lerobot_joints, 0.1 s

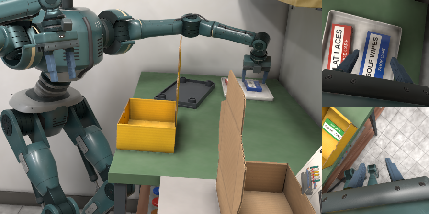R joints 125 69 -94 128 -74 98 -120, 356 -263 992, 25 0 -97, 0 -100 0, 49. L joints 103 62 -120 45 81 -90 108, 430 690 841, -27 38 -88, 81 58 1, 78. Torso joints 259. Base. Camera 1298 -949 1293, -61 72 -32, 75 66 5
{"right_j1.pos": 125.3, "right_j2.pos": 68.9, "right_j3.pos": -93.8, "right_j4.pos": 128.1, "right_j5.pos": -74.1, "right_j6.pos": 97.6, "right_j7.pos": -120.1, "right_grip.pos": 45, "left_j1.pos": 103.3, "left_j2.pos": 61.6, "left_j3.pos": -120.0, "left_j4.pos": 45.2, "left_j5.pos": 80.7, "left_j6.pos": -89.7, "left_j7.pos": 108.4, "left_grip.pos": 71, "t1.pos": 258.9, "forward.pos": 0.0, "left.pos": 0.0, "turn_left.pos": 0.0}

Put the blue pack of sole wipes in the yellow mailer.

{"right_j1.pos": 125.3, "right_j2.pos": 69.0, "right_j3.pos": -93.8, "right_j4.pos": 128.2, "right_j5.pos": -74.1, "right_j6.pos": 97.6, "right_j7.pos": -120.1, "right_grip.pos": 45, "left_j1.pos": 101.0, "left_j2.pos": 61.3, "left_j3.pos": -119.5, "left_j4.pos": 45.1, "left_j5.pos": 81.1, "left_j6.pos": -88.1, "left_j7.pos": 109.4, "left_grip.pos": 71, "t1.pos": 258.9, "forward.pos": 0.0, "left.pos": -0.2, "turn_left.pos": 0.0}
